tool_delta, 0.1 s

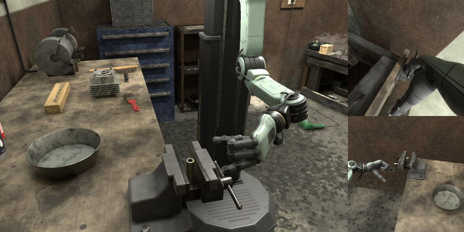R 115 425 597, -96 27 8, -8 2 -100, 82, tips 20 -13 147, 27 124 149, 8 52 90, -13 49 80. Camera 472, -1 46 89, 100 2 0

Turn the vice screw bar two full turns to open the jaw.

R473501494501499502495t500500500i493492502m500500500r500500500
